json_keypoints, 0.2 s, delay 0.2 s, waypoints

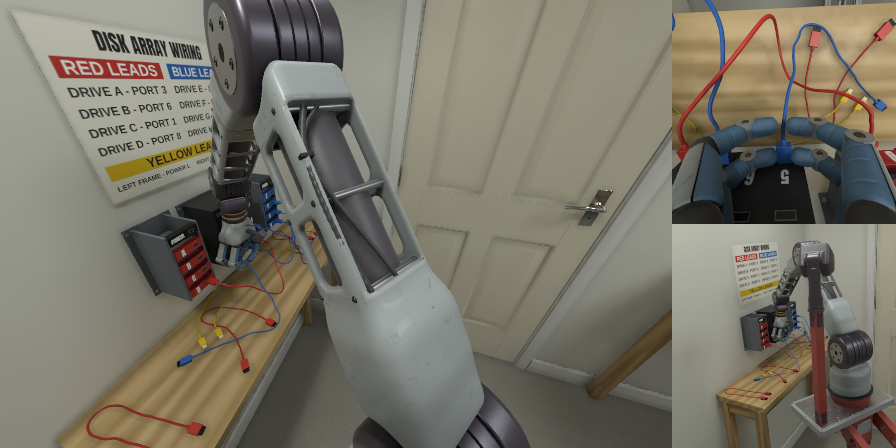R 861 -10 964, 7 5 -100, -49 87 1, 7, tips 19 -13 130, 18 10 129, -18 15 130, -18 -15 130. Base. Camera 276 132 1414, 65 -56 -51, -65 -76 0
{"arm": {"points": [852.7, -15.5, 1083.8, 867.5, -21.2, 964.1, 854.3, 2.1, 964.3], "thumb": [18.7, -13.1, 129.8], "index": [18.4, 9.7, 129.2], "middle": [-18.4, 14.5, 129.7], "ring": [-18.4, -15.4, 130.1]}, "base": [0.0, 0.0, 0.000]}

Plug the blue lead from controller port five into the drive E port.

{"arm": {"points": [852.9, -15.3, 1083.5, 870.9, -27.1, 963.7, 851.0, 8.1, 964.1], "thumb": [18.7, -17.9, 130.6], "index": [18.4, 17.4, 130.4], "middle": [-18.4, 19.0, 130.9], "ring": [-18.4, -18.5, 130.4]}, "base": [0.3, 0.3, 0.000]}
